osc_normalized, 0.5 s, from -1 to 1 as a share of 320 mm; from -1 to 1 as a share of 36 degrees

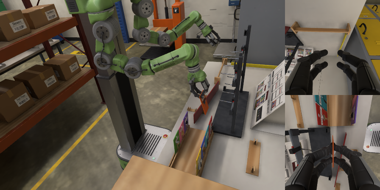R 530 -98 193, 24 -1 -97, -97 0 -24, 0, tips 18 -4 146, 18 8 146, -18 7 146, -18 -5 145. L 483 531 229, 64 0 -77, -1 100 0, 24, tips 19 20 147, 18 -20 147, -18 -20 147, -18 20 147. Base. Camera 761 -995 863, -47 68 -56, 87 46 -17

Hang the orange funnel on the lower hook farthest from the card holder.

[0.053, 0.464, -0.025, 0.001, -0.060, 0.006, 1.00, 0.000, 0.000, 0.000, 0.000, 0.000, 0.000, 0.000, 0.000, 0.000, 0.000, 0.000, 0.000, 0.000, 0.000, 0.000, 0.000, 0.000, 0.000, 0.61, 0.000, 0.000, 0.000, 0.000, 0.000, 0.000, 0.000, 0.000, 0.000, 0.000, 0.000, 0.000, 0.000, 0.000, 0.000]
